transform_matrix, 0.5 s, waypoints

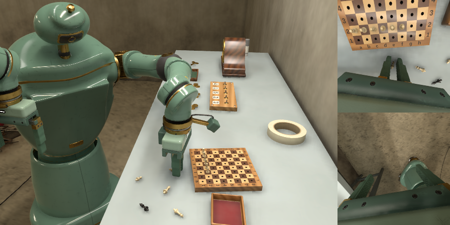R 486 -226 883, 0 0 -100, -77 -64 0, 110. L 727 83 812, 0 1 -100, 60 -80 0, 15. Camera 1190 -291 1283, -71 53 -46, 60 80 -1
right matrix: 0.643 -0.766 -0.001 0.486 -0.766 -0.643 -0.003 -0.226 0.002 0.003 -1.000 0.883; gripper: 0.110
left matrix: 0.801 0.599 0.001 0.727 0.599 -0.801 0.007 0.083 0.005 -0.005 -1.000 0.812; gripper: 0.015

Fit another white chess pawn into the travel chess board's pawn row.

left matrix: 0.801 0.598 0.001 0.728 0.598 -0.801 0.007 0.083 0.005 -0.005 -1.000 0.812; gripper: 0.000
